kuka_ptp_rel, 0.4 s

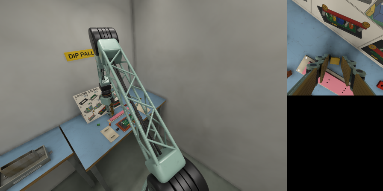R joints 16 53 96 0 31 -41, 826 -226 25, 0 0 -100, 43 -90 0, 37. Torso joints 155. Base. Camera 39 144 803, 55 -62 -56, -75 -66 0

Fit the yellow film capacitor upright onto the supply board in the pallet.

GRIP(22.4)
